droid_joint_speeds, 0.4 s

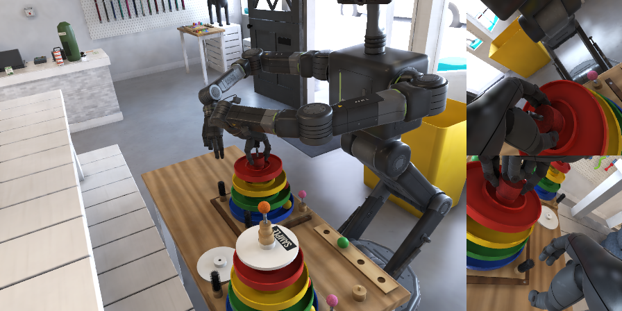R joints 91 64 -98 95 115 -52 -47, 480 -274 203, 0 0 -100, 40 92 0, 49, tips 15 15 124, 23 79 125, 6 79 125, -10 41 66, -21 39 60. L joints 87 -11 -88 49 119 -103 -111, 400 -111 220, 0 0 -100, 100 9 0, 37, tips 15 -20 124, 24 -72 126, 6 -73 125, -10 -43 56, -22 -42 51. Torso joints 295. Base. Camera 890 879 845, -33 -81 -48, -90 42 -10

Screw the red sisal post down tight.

[0.00, 0.00, 0.00, 0.00, 0.00, 0.00, 0.00, 0.49, 0.000, 0.000, 0.000, 0.000, 0.000, 0.000, 0.000, 0.000, 0.000, 0.000, 0.000, 0.000, 0.000, 0.000, 0.000, -0.01, 0.02, 0.01, 0.01, 0.01, 0.03, 0.06, 0.77, 0.000, 0.030, 0.010, 0.002, -0.017, 0.003, 0.001, -0.017, 0.005, 0.000, 0.000, 0.000, 0.000, 0.000, 0.000, 0.000, 0.000, 0.000, 0.000]
